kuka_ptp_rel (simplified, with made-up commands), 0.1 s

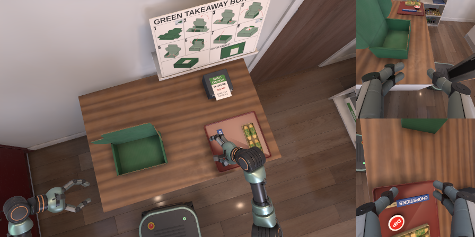R joints 19 34 103 53 -99 8, 542 -324 122, 29 30 -91, 95 4 32, 72, tips 0 -45 146, 12 44 147, -12 44 147. L joints 16 37 101 87 -100 26, 472 241 153, 2 -73 -68, -100 -5 2, 46, tips 0 32 146, 12 -31 147, -12 -31 147. Torso joints 753. Base. Camera 491 -146 1147, 21 -4 -98, -20 -98 0

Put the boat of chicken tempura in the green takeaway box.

R: PTP_REL {A1 -1.55, A2 3.21, A3 0.15, A4 1.19, A5 2.33, A6 9.21}
R: GRIP(71.8)
L: GRIP(45.4)
